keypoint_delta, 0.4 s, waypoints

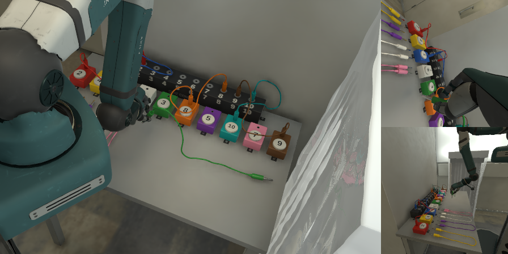R -48 794 744, 43 87 24, -9 -23 97, 2, tips 18 34 124, 17 57 125, 6 45 62. Base. Camera 1653, 7 75 66, 100 -9 0

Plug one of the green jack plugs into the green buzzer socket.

R507485606543467517533475507t503516495i502486494m500500500
